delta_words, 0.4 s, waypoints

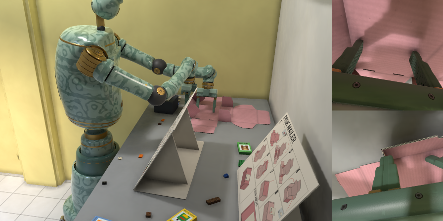R 105 611 1520, -4 100 2, 27 -1 96, 0. L 216 677 1586, -9 93 -37, 96 -1 -27, 79. Base. Camera 1495, 0 39 92, 100 1 0

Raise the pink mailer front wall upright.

R right 45 down 7 near 14 tipleft 1 open 1 L left 1 down 13 tipright 1 open 1 B500500500
